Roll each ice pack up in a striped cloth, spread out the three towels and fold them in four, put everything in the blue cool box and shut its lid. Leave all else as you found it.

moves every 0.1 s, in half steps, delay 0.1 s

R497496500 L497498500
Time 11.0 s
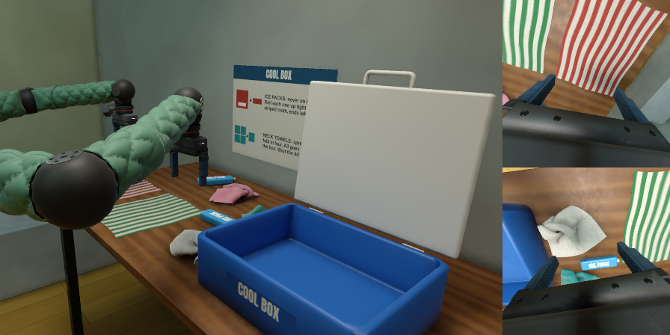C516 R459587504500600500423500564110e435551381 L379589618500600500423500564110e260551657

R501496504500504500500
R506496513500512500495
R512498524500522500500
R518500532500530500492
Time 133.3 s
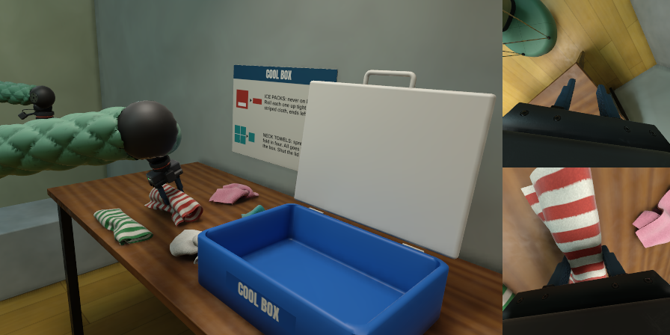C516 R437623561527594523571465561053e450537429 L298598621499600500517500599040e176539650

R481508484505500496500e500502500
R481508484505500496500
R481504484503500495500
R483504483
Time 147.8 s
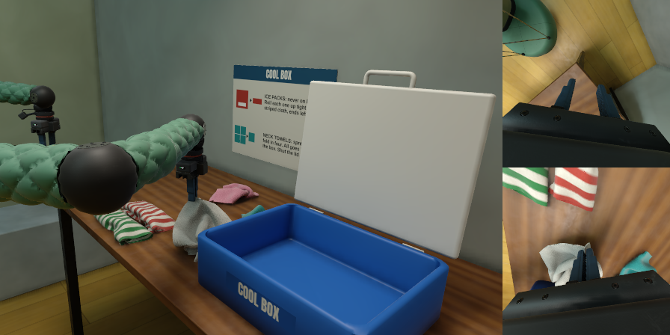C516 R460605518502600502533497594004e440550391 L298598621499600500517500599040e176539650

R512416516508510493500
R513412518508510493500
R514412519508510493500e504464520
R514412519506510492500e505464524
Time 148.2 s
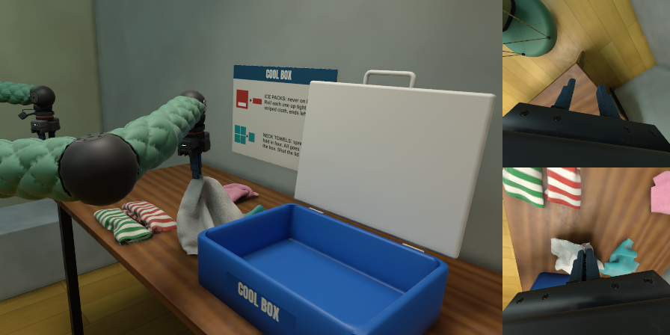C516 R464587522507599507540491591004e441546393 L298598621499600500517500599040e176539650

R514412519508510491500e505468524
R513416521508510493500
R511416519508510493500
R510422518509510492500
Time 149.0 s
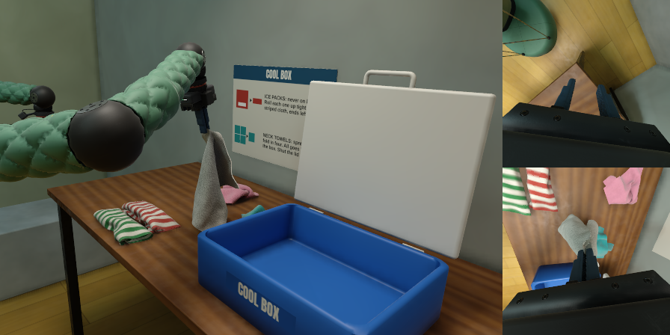C516 R468554532519597517551476582004e441534400 L298598621499600500517500599040e176539650

R465426557510512494500e505452551
R458434558512512492500e503454553
R452446558510510494500e503460553
R449462554509510495500e504466550
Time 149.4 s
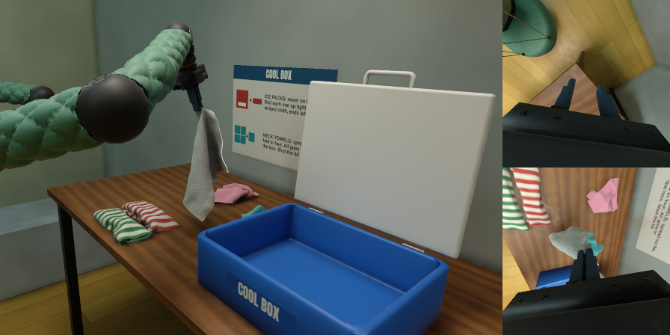C516 R461540544525594522556467576004e442524409 L298599621499600500517500599040e176539650

R448476547509510495500e501468544
R443486547507508496500
R439492545504506499500
R433494548504506502500
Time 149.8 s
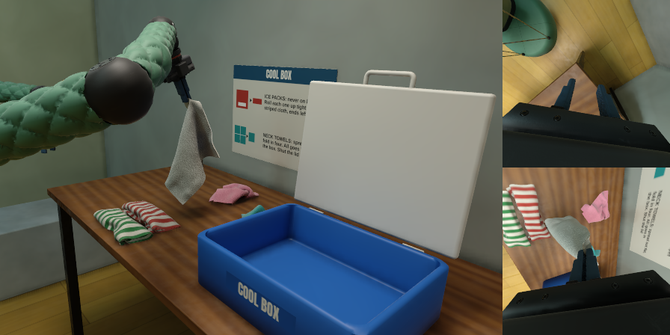C516 R449536554529592525560462571004e442517417 L298598621499600500517500599040e176539650

R429494546506506500500e497468555
R424494547504506499500e496464556
R423494546503506500500e496466562
R421494547504506502500e495468565
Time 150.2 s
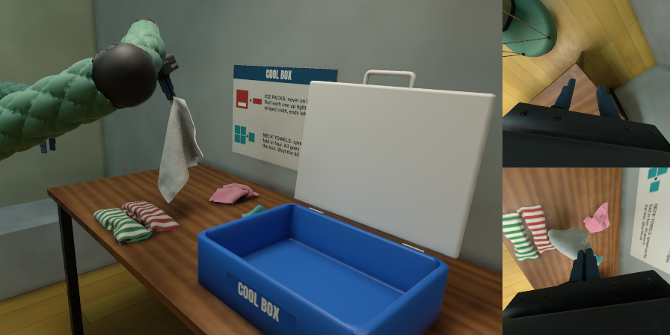C516 R435535565530592526563460567004e441511427 L298598621499600500517500599040e176539650

R423496546506504500500e493470565
R426496543504504499500e491470566
R425496541503506500500e490470567
R426496537504506502500e487470564
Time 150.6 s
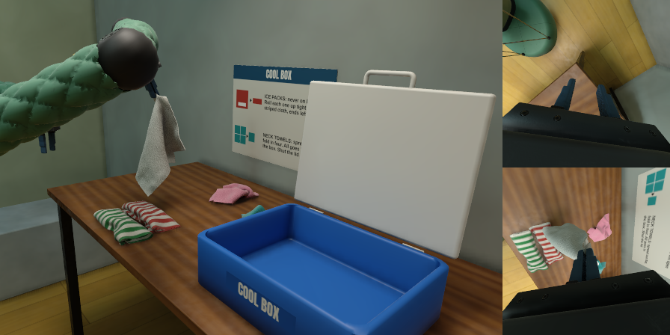C516 R419535575531591527565459564004e439504439 L298599621499600500517500599040e176539650

R431496533504506502500
R434496528503504500500
R439498524503502500500
R442498521503502500500
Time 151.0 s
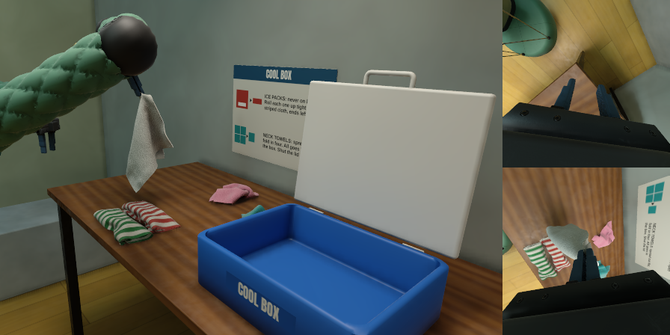C516 R404535582532591528568458560004e436497450 L298599621499600500517500599040e176539650

R443500517e485478547
R441500514
R438500511
R438502508
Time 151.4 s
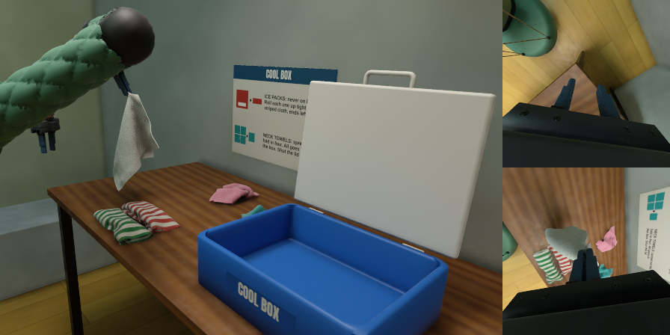C516 R392535586532590528568457560004e433492458 L298599621499600500517500599040e176539650

R441502506
R440502501e482482537
R441504499
R439504497
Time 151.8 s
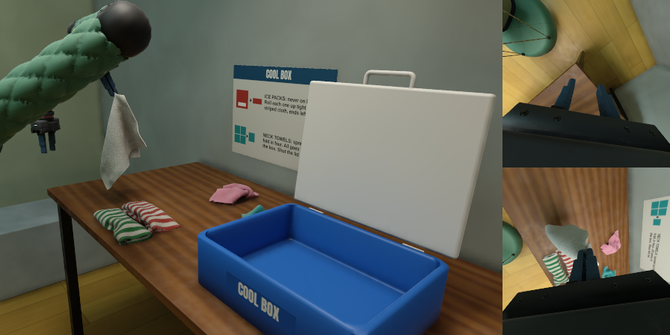C516 R379536588532590528568457560004e430488465 L298599621499600500517500599040e176539650

R442504494
R444506490
R447506488
R457502490
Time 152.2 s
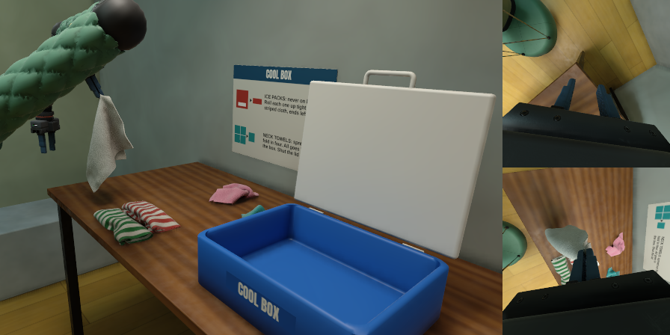C516 R367538587532590528568457560004e426484470 L298599621499600500517500599040e176539650

R468500491e489490520
R485500492e492494512
hold
R500498497
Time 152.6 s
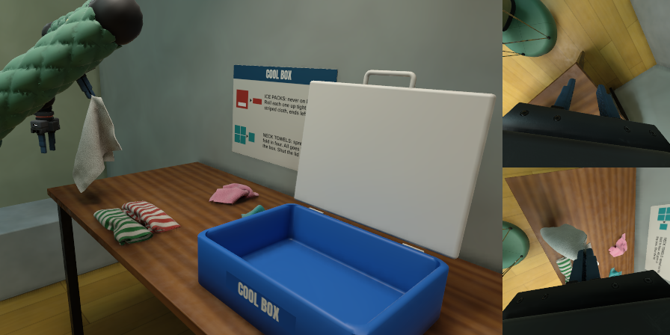C516 R361539586532590528568457560004e423481473 L298599621499600500517500599040e176539650

hold
hold
hold
R500498494
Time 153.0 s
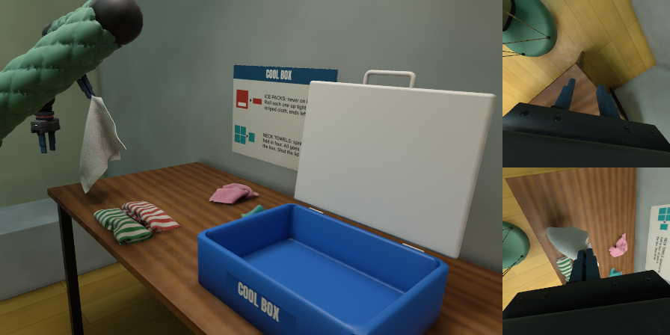C516 R361539586532591528568458560004e423481473 L298599621499600500517500599040e176539650

R502498493
hold
hold
hold
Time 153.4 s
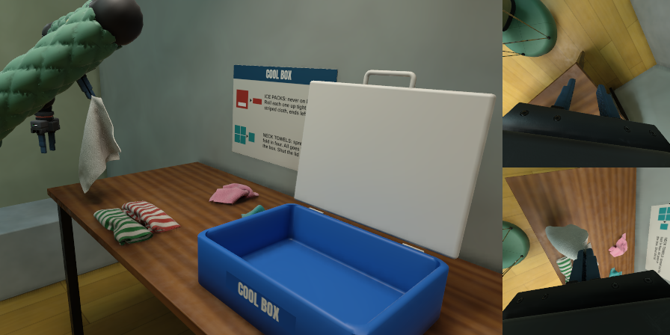C516 R361539586532591528568458560004e423482473 L298599621499600500517500599040e176539650

hold
hold
hold
hold
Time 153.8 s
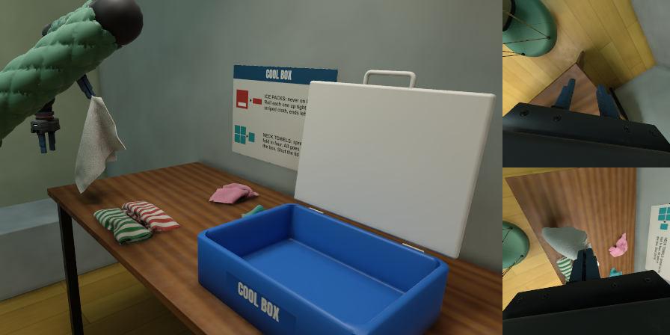C516 R361539586532591528568458560004e423482473 L298599621499600500517500599040e176539650

hold
hold
hold
hold
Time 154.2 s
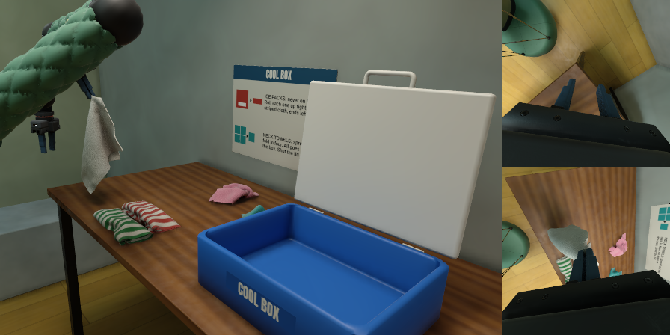C516 R361539586532591528568458560004e423482473 L298599621499600500517500599040e176539650

hold
hold
hold
hold
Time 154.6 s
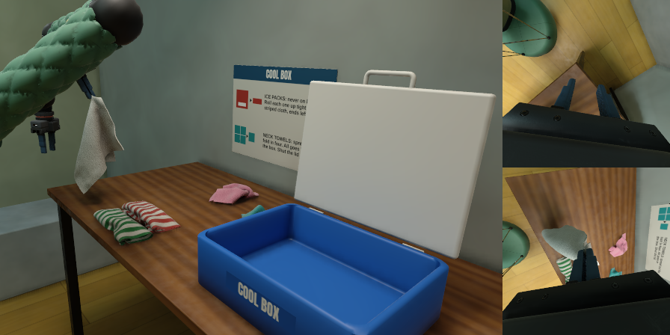C516 R361539586532591528568458560004e423482473 L298599621499600500517500599040e176539650

hold
hold
hold
hold
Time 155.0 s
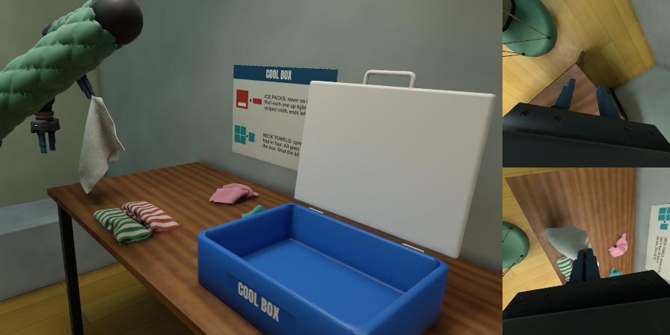C516 R361539586532591528568458560004e423482473 L298599621499600500517500599040e176539650

hold
hold
hold
hold
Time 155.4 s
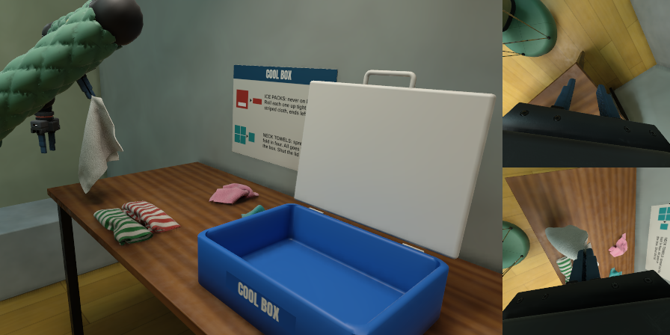C516 R361539586532591528568458560004e423482473 L298599621499600500517500599040e176539650

hold
hold
hold
hold
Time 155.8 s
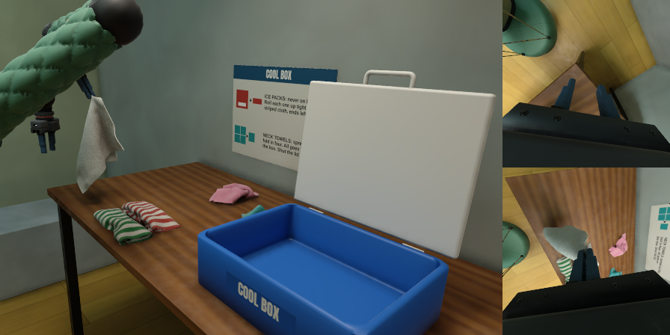C516 R361539586532591528568458560004e423482473 L298599621499600500517500599040e176539650

hold
hold
hold
hold
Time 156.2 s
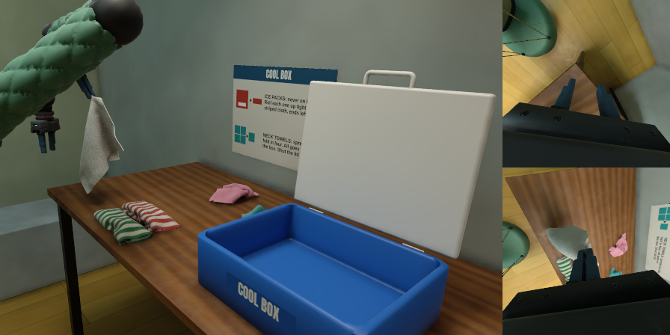C516 R361539586532591528568458560004e423482473 L298599621499600500517500599040e176539650

hold
hold
hold
hold
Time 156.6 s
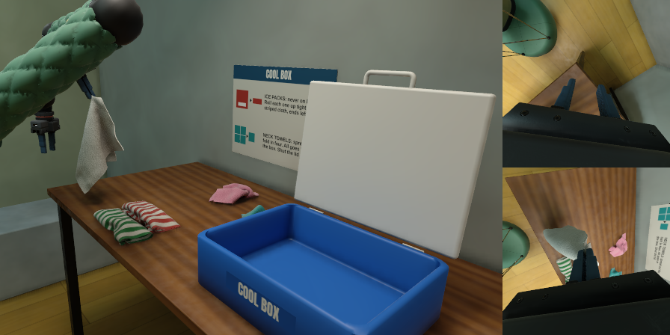C516 R361539586532591528568458560004e423482473 L298599621499600500517500599040e176539650

hold
hold
hold
hold
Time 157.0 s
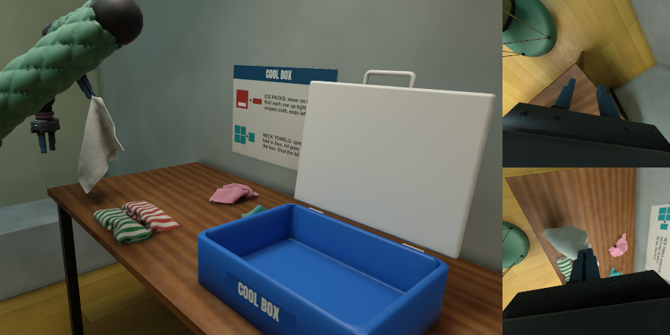C516 R361539586532591528568458560004e423482473 L298599621499600500517500599040e176539650

hold
hold
hold
hold
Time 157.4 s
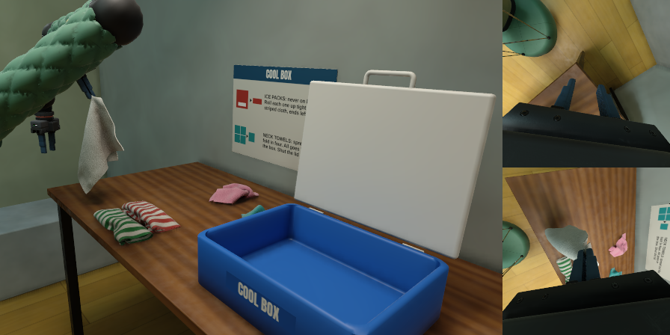C516 R361539586532591528568458560004e423482473 L298599621499600500517500599040e176539650

hold
hold
hold
hold
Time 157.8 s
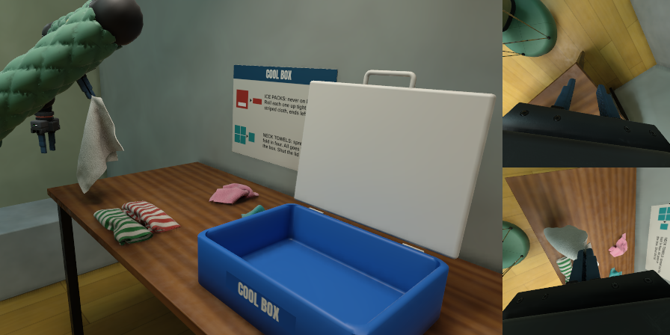C516 R361539586532591528568458560004e423482473 L298599621499600500517500599040e176539650

hold
hold
hold
hold
hold
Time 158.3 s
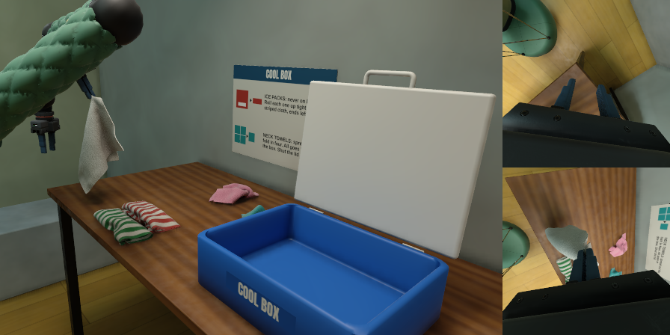C516 R361539586532591528568458560004e423482473 L298599621499600500517500599040e176539650

hold
hold
hold
hold
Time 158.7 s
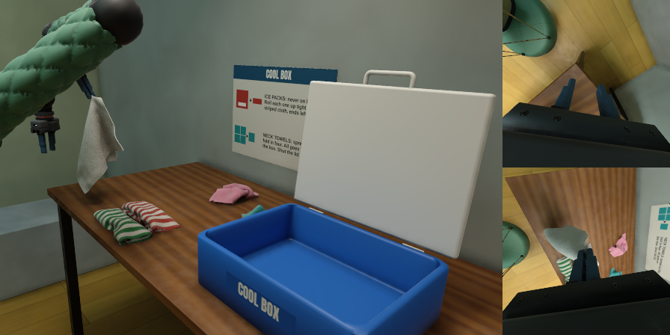C516 R361539586532591528568458560004e423482473 L298599621499600500517500599040e176539650

R505496515500498500500
R510494533500494500500
R516496552503492500500
R521494567504490502500
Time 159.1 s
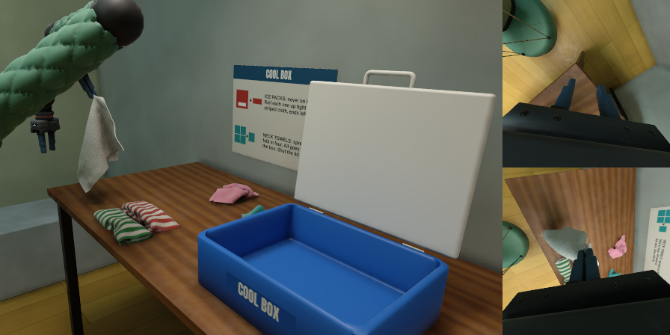C516 R362538589531591528567458561004e423482475 L298598621499600500517500599040e176539650

R523494575504488502500e501520550
R522494574503488500500
R520494575504486499500
R520494572506486500500
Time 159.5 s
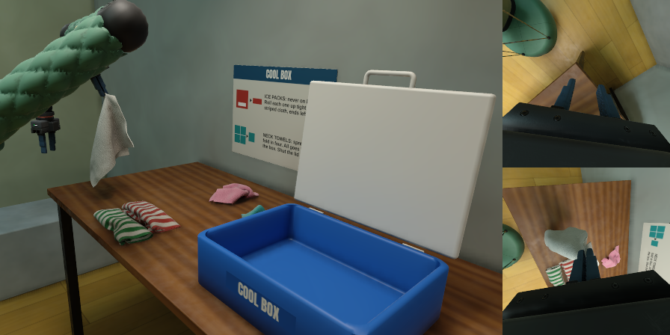C516 R367538605528591532562458566004e423486483 L298599621499600500517500599040e176539650

R521496570506488500500
R522496571503488500500e494522551
R520496572503488500500e492522552
R519496571503486500500e493524553
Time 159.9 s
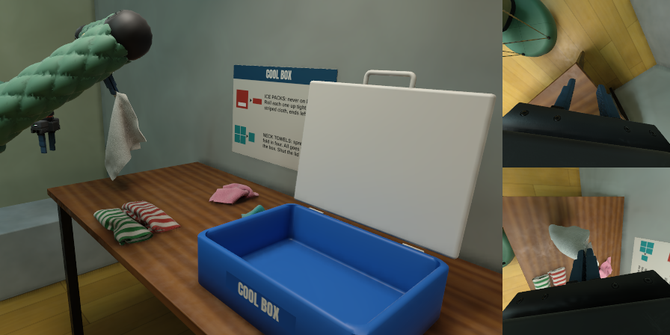C516 R371538621524590536556457571004e423490492 L298599621499600500517500599040e176539650

R519496568506486500500
R519498568506488500500
R519496568503488500500
R520498572503488500500
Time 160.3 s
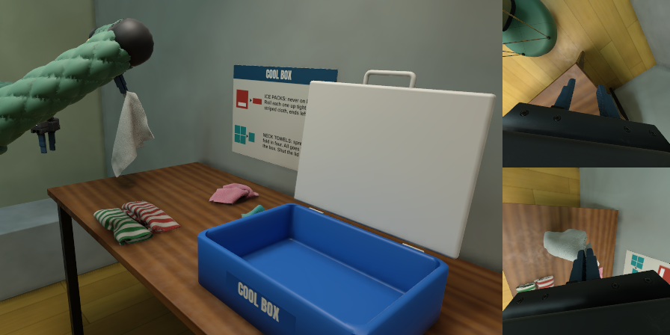C516 R375537637520589540550455574004e422494501 L298599621499600500517500599040e176539650

R521500577503488500500
R521502580503490500500e478532566
R523500581503490500500e474532570
R522502584503488500500e472536575
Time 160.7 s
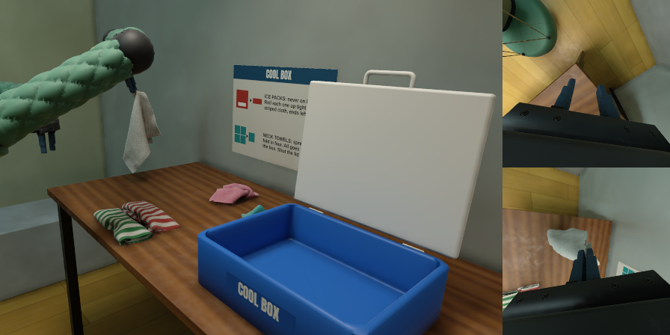C516 R380538654516589542544455578004e419499513 L298599621499600500517500599040e176539650

R523504581503488500500e471540573
R523506578503490500500e468542573
R520508572504490502500e468542573
R518508567503488503500
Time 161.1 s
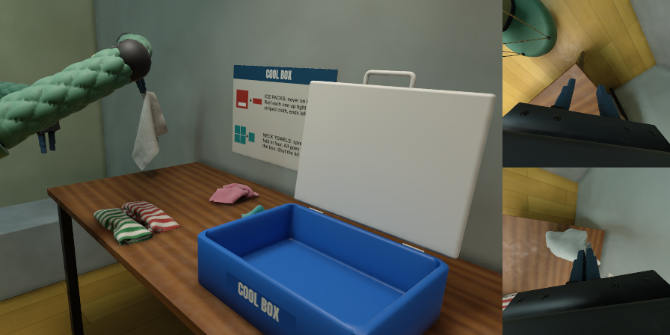C516 R384540672512589544538455581004e413505526 L298599621499600500517500599040e176539650

R516508558503488500500
R512510548503490500500
R507508536503490500500
R508510525501490502500
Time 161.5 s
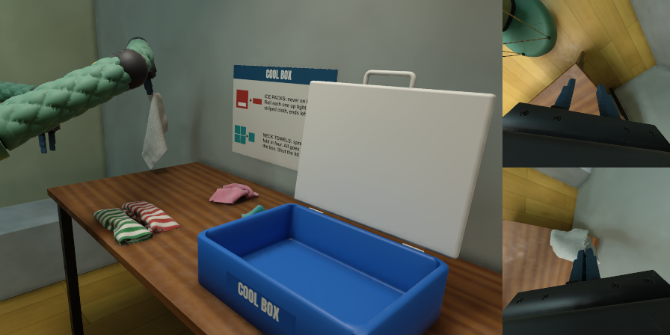C516 R388542685507589546532455583003e408511536 L298599621499600500517500599040e176539650

R504514510501492502500
R502518499503494500500
R499522490
R500522484500498500500
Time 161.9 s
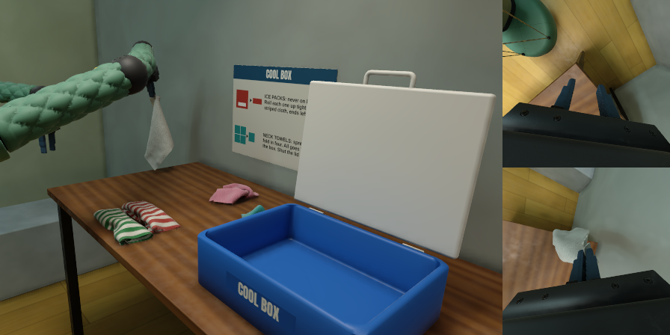C516 R389546689504588547527454585003e408515538 L298599621499600500517500599040e176539650

R499518480
R497510476
R497506466
R499502456
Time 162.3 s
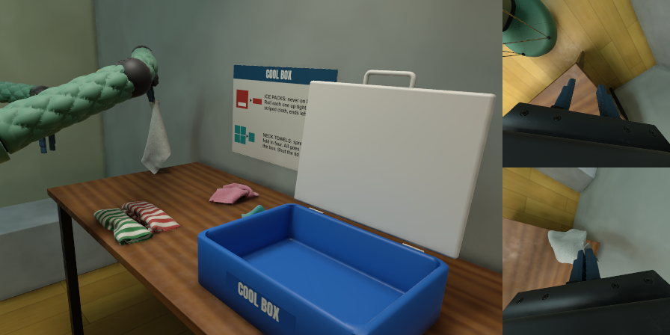C516 R388551686503588547527454585003e411517536 L298599621499600500517500599040e176539650

R498500449
R497500444
R496502443
R496504443
